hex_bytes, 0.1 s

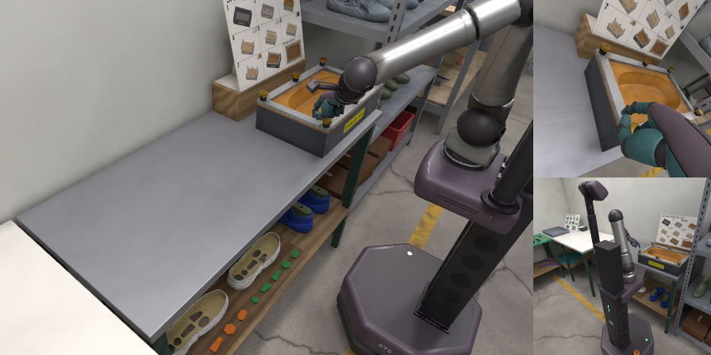R 203 543 892, 0 100 0, -18 0 98, 0, tips 33 78 95, 28 111 121, 5 40 64, -10 38 58, -22 38 54. Base. Camera 1509, 4 64 77, 100 -7 0

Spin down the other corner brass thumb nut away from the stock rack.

8658FD7FE8017FB7A3FFF800800800800800800800800800800800800800800800800800800
